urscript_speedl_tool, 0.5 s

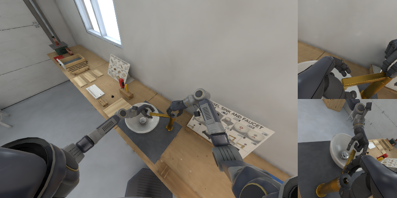R 176 607 372, 0 100 0, -99 0 15, 33, tips 15 21 124, 24 70 125, 7 70 125, -10 43 56, -22 42 51. L 22 640 403, 80 58 -17, -20 0 -98, 45, tips 15 -17 125, 24 -76 126, 6 -76 126, -10 -40 66, -21 -39 59. Base. Camera 1679, 0 76 65, 100 0 0

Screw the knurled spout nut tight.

speedl(in_tool([0.000, 0.000, 0.000, 0.00, 0.00, 0.00]), a=5) # right
rq_move(207) # right
set_thumb([0.000, 0.000, 0.000]) # right
set_index([0.000, 0.000, 0.000]) # right
set_middle([0.000, 0.000, 0.000]) # right
set_ring([0.000, 0.000, 0.000]) # right
set_little([0.000, 0.000, 0.000]) # right
speedl(in_tool([0.000, 0.000, 0.000, 0.00, 0.00, 0.00]), a=5) # left
rq_move(195) # left
set_thumb([0.000, -0.025, 0.000]) # left
set_index([0.000, 0.022, 0.000]) # left
set_middle([0.000, 0.023, 0.000]) # left
set_ring([0.000, 0.000, 0.000]) # left
set_little([0.000, 0.000, 0.000]) # left
set_base([0.000, 0.000, 0.000])
